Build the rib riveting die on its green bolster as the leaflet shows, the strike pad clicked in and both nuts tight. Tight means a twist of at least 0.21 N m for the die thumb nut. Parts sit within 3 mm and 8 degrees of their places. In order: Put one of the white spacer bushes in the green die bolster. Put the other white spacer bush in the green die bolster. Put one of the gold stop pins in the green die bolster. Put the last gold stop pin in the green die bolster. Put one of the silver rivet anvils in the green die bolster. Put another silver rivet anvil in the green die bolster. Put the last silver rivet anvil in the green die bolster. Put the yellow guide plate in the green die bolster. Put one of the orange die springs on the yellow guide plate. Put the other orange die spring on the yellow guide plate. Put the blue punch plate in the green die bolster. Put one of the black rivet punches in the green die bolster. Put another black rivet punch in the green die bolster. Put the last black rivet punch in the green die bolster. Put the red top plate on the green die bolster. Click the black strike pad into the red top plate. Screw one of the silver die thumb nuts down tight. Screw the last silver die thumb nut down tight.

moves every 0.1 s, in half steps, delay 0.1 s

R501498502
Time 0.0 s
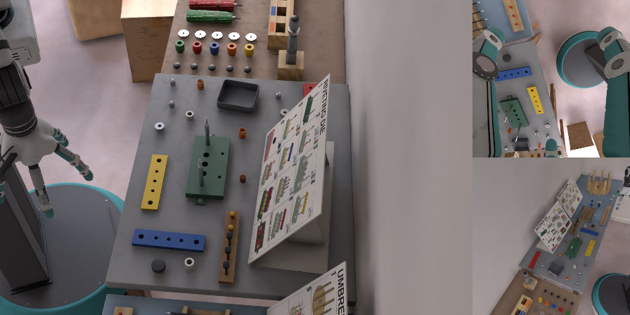C552 R402745430500600500468500595158t500410647i585472647m553573647r447573647l415472647e366619502

B504498500
B515492500
R503500501 B528485500
B536481499
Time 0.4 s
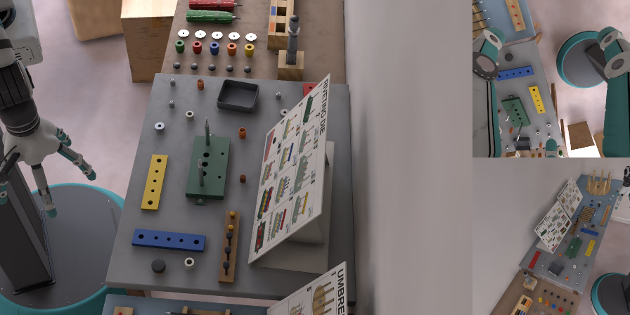C552 R408744430501600500468500595158t500410647i585472647m553573647r447573647l415472647e373619501

B536481499
B528484500
B515491500
hold
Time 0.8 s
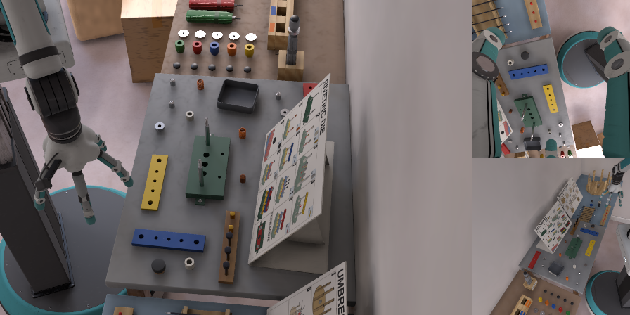C552 R424745426499600500468500595158t500410647i585472647m553573647r447573647l415472647e387619498

hold
hold
hold
hold
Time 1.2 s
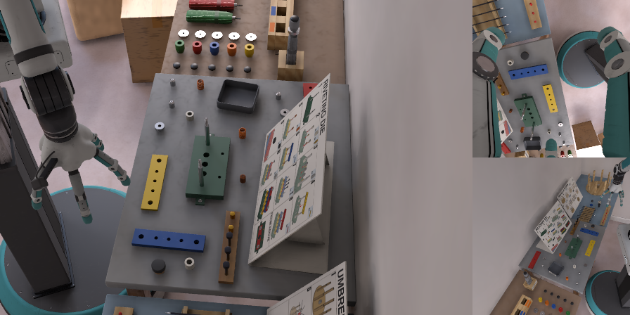C552 R421745427500600500468500595158t500410647i585472647m553573647r447573647l415472647e386619498

hold
hold
hold
R506504517
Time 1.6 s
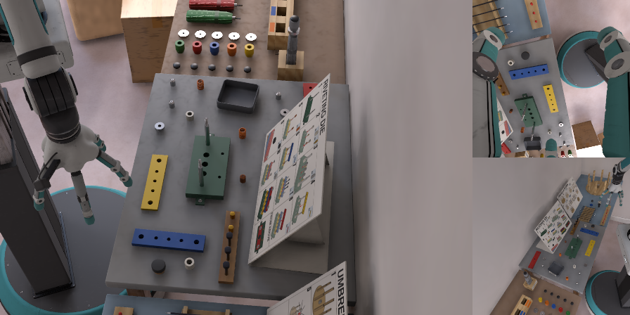C552 R422745427500600500468500595158t500410647i585472647m553573647r447573647l415472647e386619498

R513510536
R524516557
R531522574
R533526580
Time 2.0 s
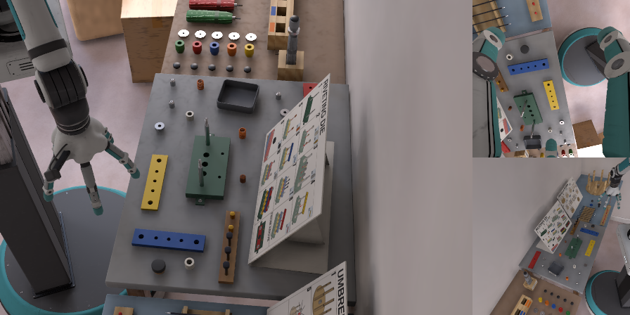C552 R427749438500600500468500595158t500410647i585472647m553573647r447573647l415472647e387618502

R530528572
R520530548
R509530522
R501518506
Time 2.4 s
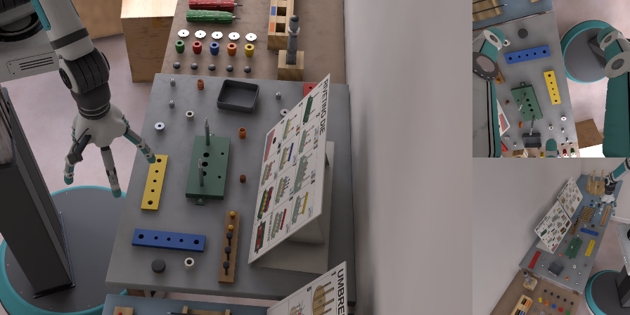C552 R431755448500600500468500595158t500410647i585472647m553573647r447573647l415472647e390618504

hold
hold
hold
hold
hold
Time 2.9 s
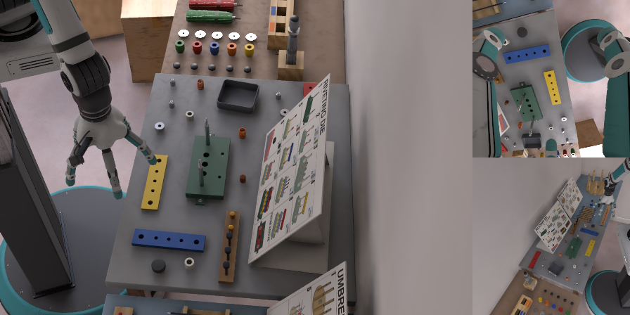C552 R431756449500600500468500595158t500410647i585472647m553573647r447573647l415472647e390618503

R501498502
Re497504504
Re495510507
Re492514511
Re489516514
Re488518515
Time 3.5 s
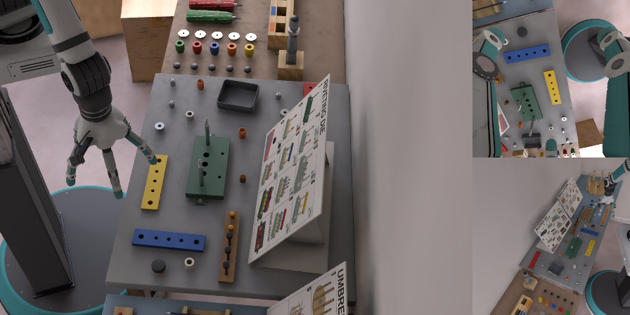C552 R431756449500600500468500595158t500410647i585472647m553573647r447573647l415472647e388621506

Re488522517
Re485524519
Re484528522
Re484530522
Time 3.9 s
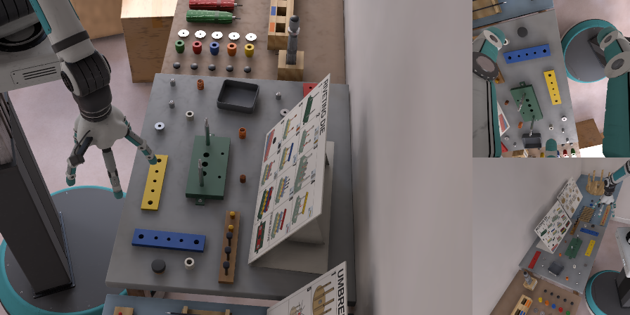C552 R431756449500600500468500595158t500410647i585472647m553573647r447573647l415472647e386624509

Re484532522
R500498500e484534522
Re484536522
Re484536522
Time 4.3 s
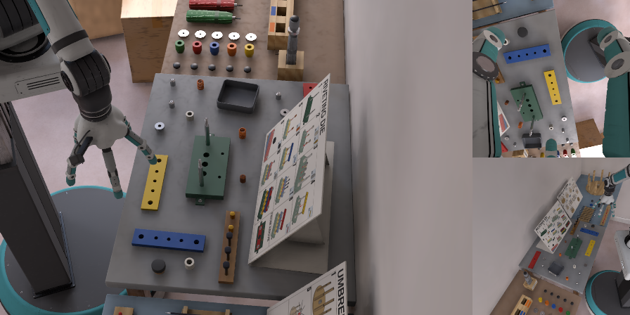C552 R431756449500600500468500595158t500410647i585472647m553573647r447573647l415472647e381633514

Re485538519
R500498500e485538519
Re487538518
Re487538518
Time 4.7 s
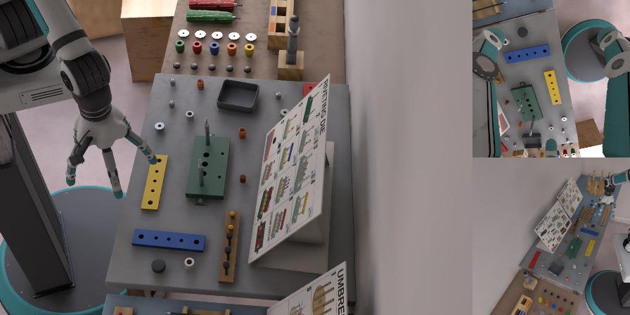C552 R431756449500600500468500595158t500410647i585472647m553573647r447573647l415472647e378641519

Re488540515
Re488540515
R500500500e489540514
Re489540514
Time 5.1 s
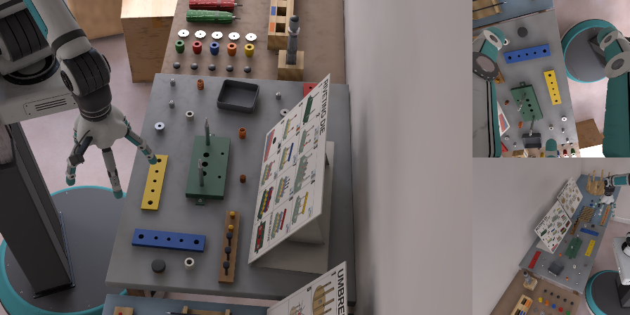C552 R431756449500600500468500595158t500410647i585472647m553573647r447573647l415472647e376650522

Re491540513
Re492536511
R500500500e495528507
Re496522506
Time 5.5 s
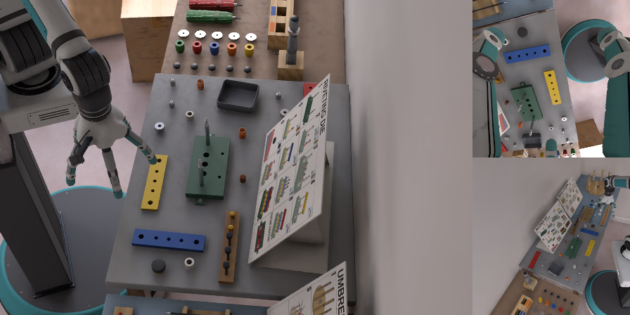C552 R431756449500600500468500595158t500410647i585472647m553573647r447573647l415472647e374657525

Re497518504
hold
R500502500e500508500
R500502500
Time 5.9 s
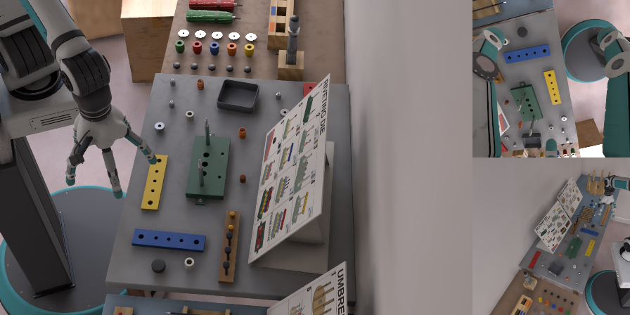C552 R431755449500600500468500595158t500410647i585472647m553573647r447573647l415472647e373660525

hold
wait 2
Ri501500499l499500499
Ri508498496l492498496
Ri516495491l484495491
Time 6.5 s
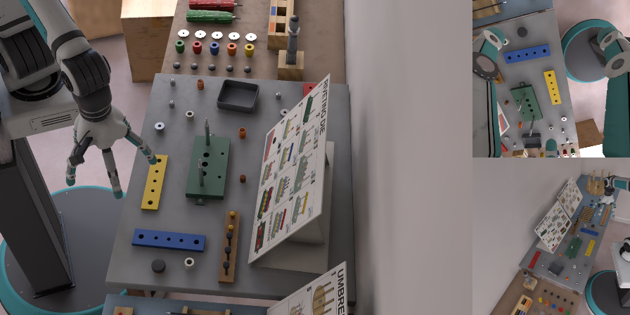C552 R431756449500600500468500595158t500410647i586472646m553573647r447573647l414472646e373660525

Ri523492486l477492486
Ri517494489l483494489
Ri512496490l488496490
hold
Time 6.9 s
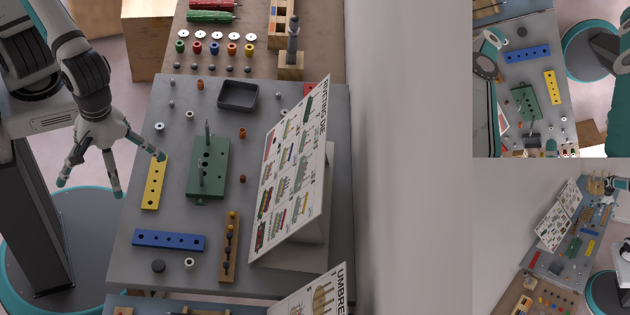C552 R431756449500600500468500595158t500410647i608465633m553573647r447573647l392465633e373660525

hold
hold
R505510497500504500500t500503500m498497500r502498500
R513522494500508500500t500507500m496495500r504495500
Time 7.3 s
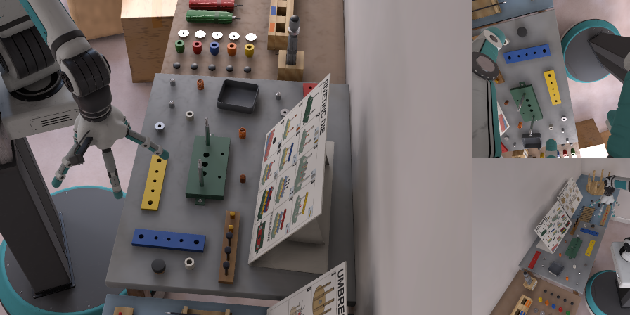C552 R431756449500600500469500595158t500410647i612463629m553573647r447573647l388463629e374660525

R518528491500510500500t500509500m495493500r505492500
R518528491500510500500t500510500m494492500r506492500
R517530494500510500500t500509500m494492500r506492500
R517528494500510500500t500507500m494491500r506492500
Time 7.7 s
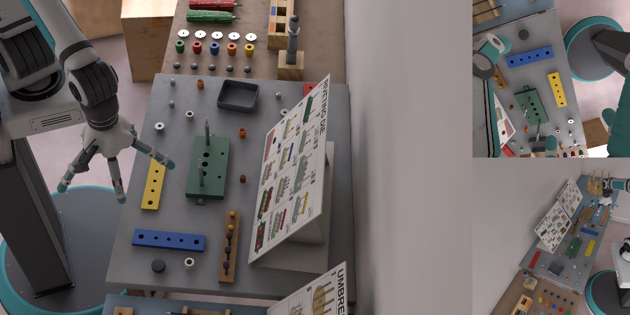C552 R435762447500600500476500597140t500422647i613463629m546563647r454563647l387463629e377661520

R516528492500510500500t500505500m494491500r506491500
R516528492499510498500t500505500m494491500r506491500
R516530492499512498500t500506500m494491500r506491500
R516528492500512500500t500507500m493491500r507491500
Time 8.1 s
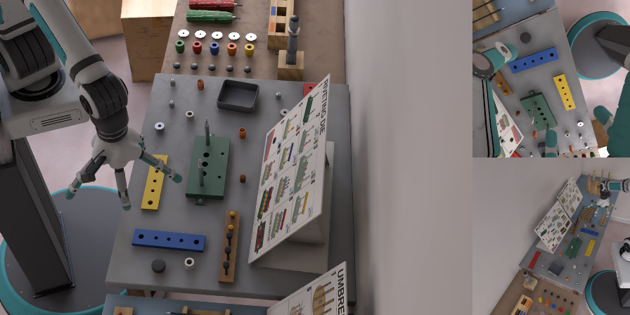C552 R438769445500600500483500599118t500430647i613463629m538553647r461553647l387463629e381662516

R516528492500510500500t500508500m493491500r507491500
R517528494500510500500t500508500m493491500r507491500
R517530494500510500500t500508500m493491500r507491500
R517530494499510498500t500508500m493491500r507491500
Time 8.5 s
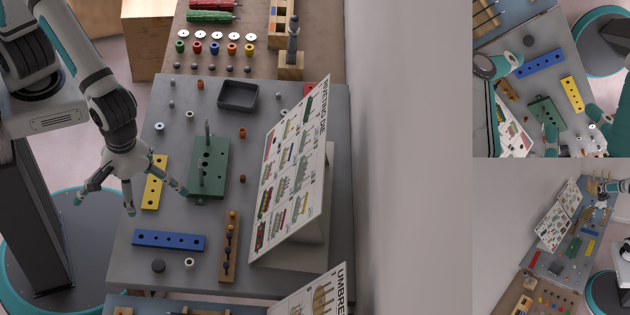C552 R442775443500600501492499600093t500439647i613463629m530542647r470542647l387463629e386663511

R516528492499510498500t500509500m493491500r507490500
R516528492498510501500t500509500m493490500r507490500
R516528492498510501500t500510500m493490500r507490500
R517528494499510498500t500511500m493490500r507491500
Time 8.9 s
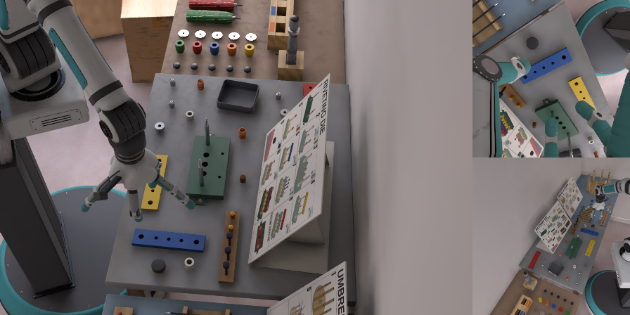C552 R446782442499600500499500600067t500451647i613463629m522531647r478531647l387463629e390665506

R515528495500512500500t500511499m493491499r507491499
R514528493500512500500t500511499m496495499r504495499
R516528492500510500500t500511500m497496500r503496500
R516528492499510498500t500511500m499498500r501498500
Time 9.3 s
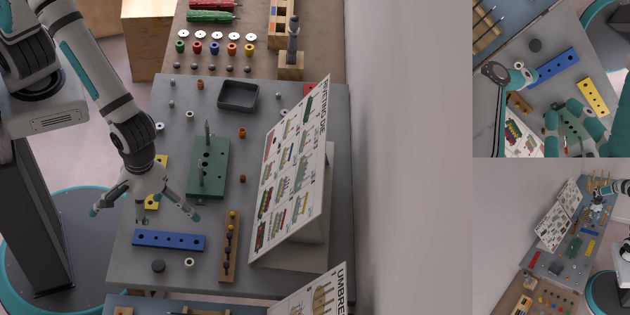C552 R449788440500600500508500600043t500464646i613463629m515522647r485522647l387463629e395667501

R517528494499510498500t500502499m499498499r501498499
R515528495500510500500t500508496i499500502m494492496r506492496l501500502
R514528493500510500500t500503500i500500501m500499500r500499500l500500501
R516528492500510500500t500502501m501502501r499501501
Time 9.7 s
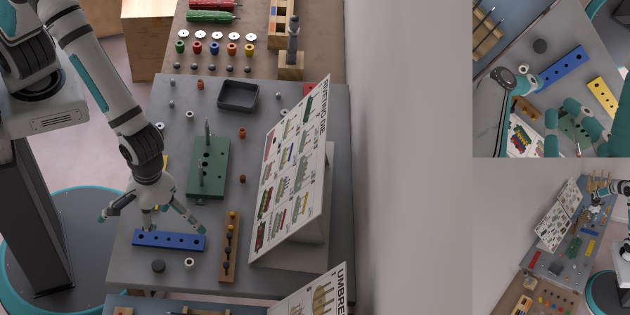C552 R453794438500600500515500599029t500474644i613463629m512517645r488517645l387463629e399670497

R517528494500510500500t500500502
R515528495499510498500t500503499m498497499r502497499
R514528493499512498500t500510495i497501503m494491495r506492495l503501503
R514528493500512500500t500499500i501500499m501501500r499501500l499500499
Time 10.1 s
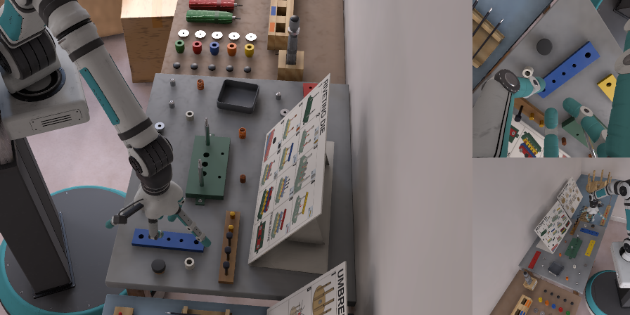C552 R457801436500600500523500597028t500476645i612464630m513518646r487517646l388464630e404674493

R516528492500510500500t500497502m503504502r497504502
R517528494499510498500
R515528495499510498500
R514528493498510501500
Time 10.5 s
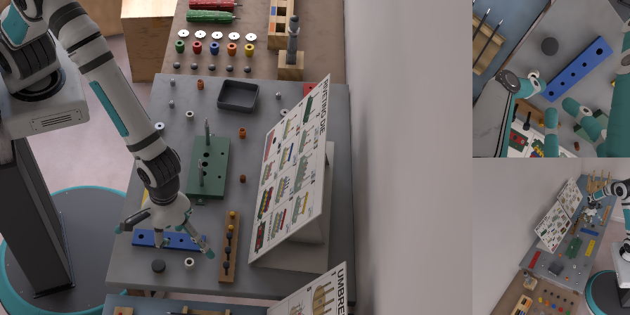C552 R460807435500600500531499595032t500475646i611464631m514519646r486519646l389464631e408678489

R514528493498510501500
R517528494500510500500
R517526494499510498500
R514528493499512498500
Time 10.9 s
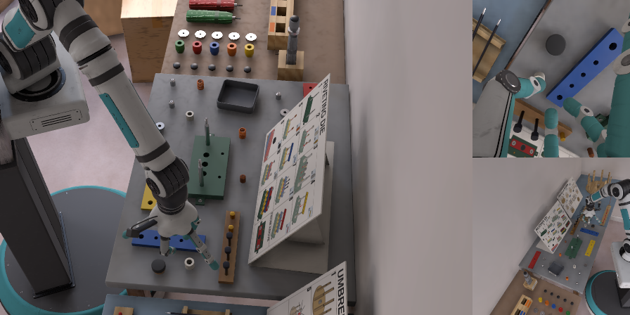C552 R464814433500600500538500593032t500475646i611464631m514519647r486519646l389464631e413682486

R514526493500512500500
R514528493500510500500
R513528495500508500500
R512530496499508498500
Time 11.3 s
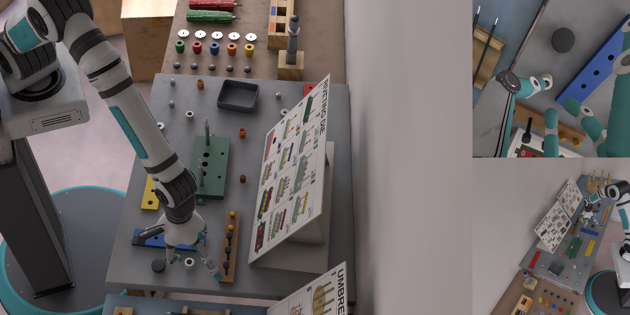C552 R468820431500600500545500589032t500475646i611464631m514519647r486519646l389464631e417687482

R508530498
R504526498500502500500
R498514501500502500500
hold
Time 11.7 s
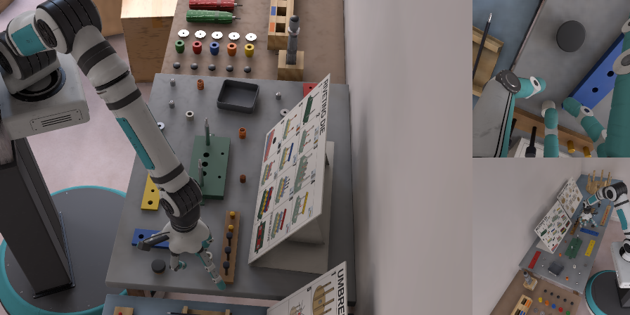C552 R469826430500600500548500588032t500475646i611464631m514519647r486519646l389464631e419691480

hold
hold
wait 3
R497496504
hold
